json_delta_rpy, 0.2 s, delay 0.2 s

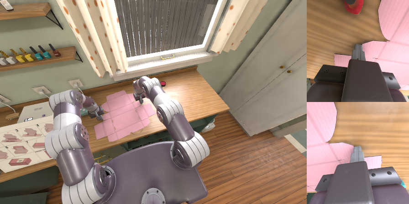R 585 -88 16, 0 -1 -100, 16 -99 1, 0. L 529 259 17, 1 1 -100, 16 -99 -1, 0. Base. Camera 15 -21 812, 55 -18 -81, -31 -95 0

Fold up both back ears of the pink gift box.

{"right": {"position": {"x": -3.0, "y": 13.7, "z": 18.7}, "rotation": {"roll": 0.3, "pitch": 0.0, "yaw": 0.0}}, "left": {"position": {"x": 1.8, "y": -14.1, "z": 18.2}, "rotation": {"roll": -0.3, "pitch": 0.0, "yaw": -0.2}}}
